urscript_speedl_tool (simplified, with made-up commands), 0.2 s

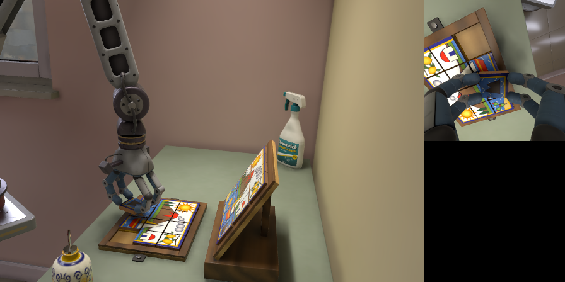R -168 424 796, 0 100 1, -86 -1 51, 42, tips 19 -30 131, 18 28 130, -18 29 131, -18 -29 131. Base. Camera 1242, 1 31 95, 100 -4 0

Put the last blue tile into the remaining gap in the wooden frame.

speedl(in_tool([0.192, -0.086, 0.018, 0.00, 0.03, -0.89]), a=5)
rq_move(200)
set_thumb([0.000, 0.000, 0.000])
set_index([0.000, 0.000, 0.000])
set_middle([0.000, 0.000, 0.000])
set_ring([0.000, 0.000, 0.000])
set_base([0.000, 0.000, 0.00])
